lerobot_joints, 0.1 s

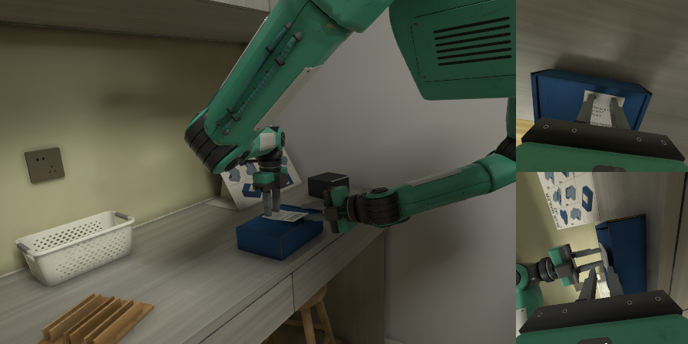R joints 6 23 -62 98 113 46 2, 501 -26 89, 95 23 -20, -20 -4 -98, 21. L joints 52 9 -74 68 50 -83 69, 613 5 78, 3 1 -100, 24 -97 0, 30. Torso joints 782. Base. Camera -140 622 412, 78 -59 -22, -62 -78 -8
{"right_j1.pos": 5.9, "right_j2.pos": 22.5, "right_j3.pos": -61.9, "right_j4.pos": 98.0, "right_j5.pos": 113.1, "right_j6.pos": 46.3, "right_j7.pos": 2.1, "right_grip.pos": 19, "left_j1.pos": 51.6, "left_j2.pos": 9.4, "left_j3.pos": -73.6, "left_j4.pos": 68.5, "left_j5.pos": 49.9, "left_j6.pos": -83.2, "left_j7.pos": 69.4, "left_grip.pos": 27, "t1.pos": 782.5, "forward.pos": 0.0, "left.pos": 0.0, "turn_left.pos": 0.0}

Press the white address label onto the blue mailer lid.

{"right_j1.pos": 2.9, "right_j2.pos": 27.1, "right_j3.pos": -61.7, "right_j4.pos": 104.8, "right_j5.pos": 113.4, "right_j6.pos": 48.0, "right_j7.pos": 0.7, "right_grip.pos": 36, "left_j1.pos": 51.5, "left_j2.pos": 10.0, "left_j3.pos": -73.7, "left_j4.pos": 71.0, "left_j5.pos": 49.7, "left_j6.pos": -84.8, "left_j7.pos": 71.0, "left_grip.pos": 28, "t1.pos": 781.8, "forward.pos": 0.1, "left.pos": -0.1, "turn_left.pos": 0.0}
